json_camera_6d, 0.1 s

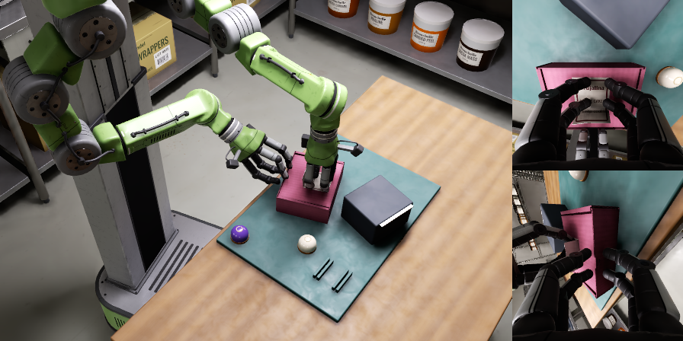R 63 4 1418, 75 60 27, -58 39 72, 15, tips 18 -16 147, 18 16 146, -18 16 146, -18 -15 146. L 155 24 1382, 4 69 72, -34 69 -64, 19, tips 18 17 147, 18 -18 147, -18 -18 147, -18 17 147. Base. Camera 1972, 0 -68 -73
{"right": {"position": [0.063, 0.004, 1.418], "rotation": [-0.324, 0.695, -0.642, -0.575, 0.394, 0.717], "gripper": 0.015, "thumb": [0.018, -0.016, 0.147], "index": [0.018, 0.016, 0.146], "middle": [-0.018, 0.016, 0.146], "ring": [-0.018, -0.015, 0.146]}, "left": {"position": [0.155, 0.024, 1.382], "rotation": [0.941, 0.217, -0.261, -0.337, 0.691, -0.640], "gripper": 0.019, "thumb": [0.018, 0.017, 0.147], "index": [0.018, -0.018, 0.147], "middle": [-0.018, -0.018, 0.147], "ring": [-0.018, 0.017, 0.147]}, "base": [0.000, 0.000, 0.000]}

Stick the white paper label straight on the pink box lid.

{"right": {"position": [0.065, 0.009, 1.424], "rotation": [-0.323, 0.695, -0.642, -0.575, 0.395, 0.716], "gripper": 0.016, "thumb": [0.019, -0.015, 0.146], "index": [0.018, 0.016, 0.146], "middle": [-0.018, 0.016, 0.146], "ring": [-0.018, -0.016, 0.147]}, "left": {"position": [0.152, 0.022, 1.388], "rotation": [0.941, 0.217, -0.259, -0.336, 0.693, -0.638], "gripper": 0.020, "thumb": [0.018, 0.017, 0.147], "index": [0.018, -0.020, 0.148], "middle": [-0.018, -0.016, 0.147], "ring": [-0.018, 0.017, 0.147]}, "base": [0.000, 0.000, 0.000]}
